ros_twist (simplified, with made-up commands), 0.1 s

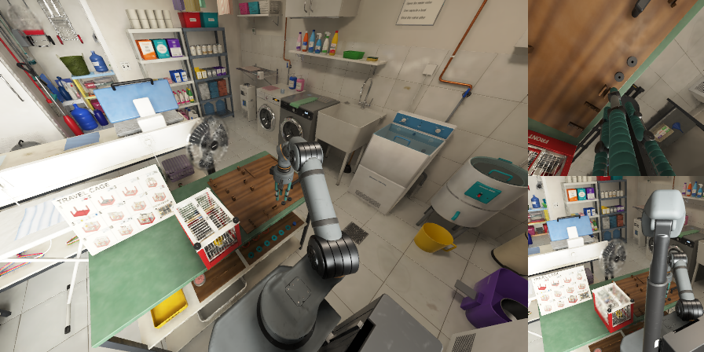R 465 -371 109, -1 1 -100, -15 -99 -1, 36. Base. Camera 6 117 848, 59 -47 -66, -62 -78 0

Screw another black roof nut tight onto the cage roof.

twist: {linear: {x: 0.024, y: -0.193, z: -0.103}, angular: {x: -0.03, y: -0.07, z: 0.97}}
gripper: {position: 0.036}
cmd_vel: {linear: {x: 0.000, y: 0.000}, angular: {z: 0.00}}
